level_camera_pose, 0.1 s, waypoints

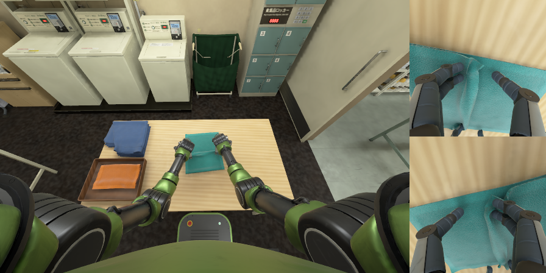R 95 952 492, 0 100 0, -7 0 -100, 51, tips 0 -34 145, 12 34 147, -12 33 147. L -116 950 455, 1 100 0, -19 0 98, 50, tips 0 34 145, 12 -33 146, -12 -33 147. Base. Head 0 57. Camera 1781, 0 85 53, 100 0 0
R524738373500600500493500400051t500500500i500500500m500500500 L471738364501600500481500598050t500500500i500500500m500500500 B500500500 E500500

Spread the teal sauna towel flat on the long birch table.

R524737377500600501492501400051i500499500 L470737369501600501482499598051t500501500 B500499500 E501500
